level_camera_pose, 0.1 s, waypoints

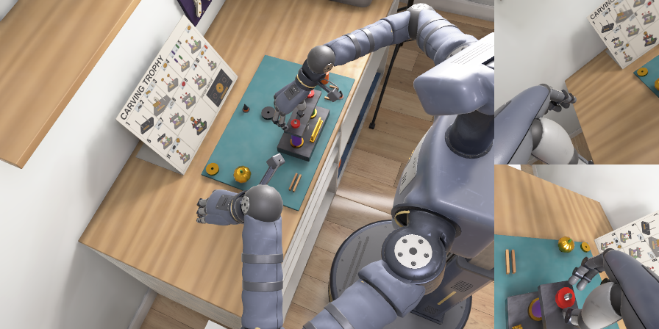R -24 1154 726, -1 100 -2, -90 -2 -44, 31, tips 13 23 125, 24 69 125, 6 69 125, -10 41 66, -22 39 60. L -162 953 363, 0 100 0, 91 0 -42, 96, tips 15 12 123, 21 -106 124, 4 -106 125, -13 -107 122, -28 -104 102. Base. Camera 2114, -12 88 45, 99 13 0
R494788431499600498410498456031t500500500i500500500m500500500r500500500l500500500 L459738341500600500591500458096t500500500i500500500m500500500r500500500l500500500 B500500500

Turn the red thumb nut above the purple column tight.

R500788426499600498410498456030t502500500r500500499l500500499 L460738340500600500590500457096 B500500501
